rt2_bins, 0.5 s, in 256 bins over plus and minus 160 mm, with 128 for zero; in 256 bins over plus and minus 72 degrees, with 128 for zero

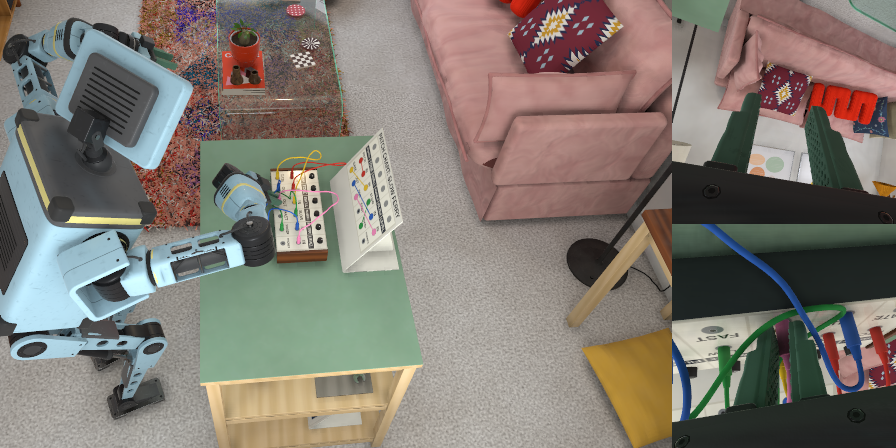R 597 -56 820, 68 -8 -73, 12 99 1, 10. L 456 380 1067, 81 -7 -58, 8 100 0, 34. Base. Camera 61 -1129 2350, 35 48 -81, 87 -48 8

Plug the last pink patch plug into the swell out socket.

0 127 128 135 128 128 128 205 128 128 128 128 128 128 175 128 128 128
